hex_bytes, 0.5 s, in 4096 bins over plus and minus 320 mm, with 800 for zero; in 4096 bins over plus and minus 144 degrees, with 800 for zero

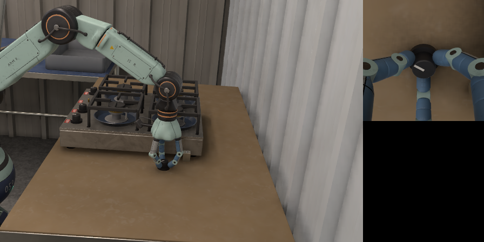R -10 636 1231, 0 100 0, 71 0 71, 24, tips 0 -20 146, 18 10 146, -17 10 147. Base. Camera 659, 3 37 93, 100 -7 0

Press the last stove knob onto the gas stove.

8007FF7BC800800800EF58008117F97EF7F57F88127F57F5800800800
